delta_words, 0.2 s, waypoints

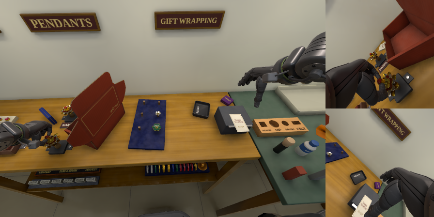R 275 307 332, 0 100 0, -9 0 100, 81, tips 13 -10 103, 18 89 104, 3 90 105, -11 90 102, -24 88 86. L -443 484 268, -14 99 0, 3 0 -100, 5, tips 16 -25 91, 15 -49 92, 5 -36 58, -8 -35 51, -18 -34 46. Base. Camera 565, 0 76 65, 100 0 0

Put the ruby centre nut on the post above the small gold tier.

R right 0 L right 1 down 2 tipaway 0 close 5t499497499i501503498m500500500r500501501l500500500 B500500500
